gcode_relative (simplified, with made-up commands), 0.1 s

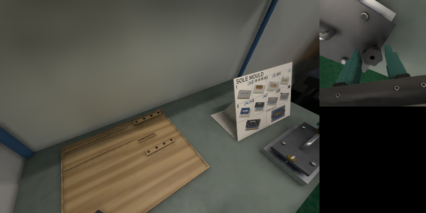R 382 -645 97, 0 0 -100, 53 -85 0, 44. Base. Head -35 42. Camera 511 147 540, 61 -42 -67, -57 -82 0

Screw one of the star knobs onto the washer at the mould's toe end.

G91 G1 X0.4 Y-0.2 Z0.0 A-0.1 B0.0 C12.2 S43.9
